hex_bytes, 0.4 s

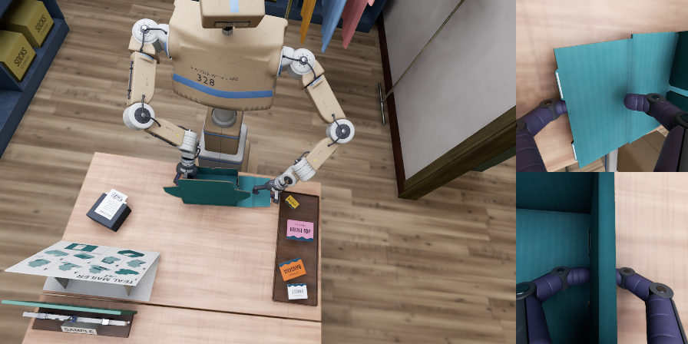R -175 1298 504, -11 85 -51, -99 -9 7, 5, tips 0 -19 128, 0 3 130. L 182 1282 488, -40 91 -3, -91 -40 5, 46, tips 0 31 130, 0 -31 131. Base. Camera 1303, 11 90 42, 99 -13 0

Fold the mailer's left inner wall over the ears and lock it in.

8018058037D98037F1FFF80080080080080080081F9A066894489E815A48800800800800800800800800800
